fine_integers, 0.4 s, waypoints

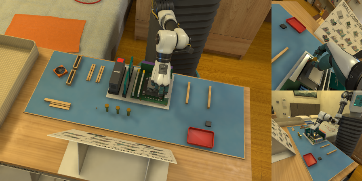R 555 -242 99, 0 0 -100, 97 -23 0, 17, tips 14 30 124, 24 63 126, 6 62 125, -10 42 57, -22 41 51. Base. Camera 1211 -505 1113, -54 12 -83, 15 99 5
55496,-24245,9894,-24613,-19506,20,1740,1443,2991,12448,2440,6262,12593,566,6200,12490,-1020,4178,5728,-2225,4099,5108,0,0,0

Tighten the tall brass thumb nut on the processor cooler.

55467,-24328,9825,-14107,-27981,-22,2225,1535,2828,12457,2340,6562,12593,666,6500,12590,-1014,3849,6267,-2182,3948,5515,-1,1,-3
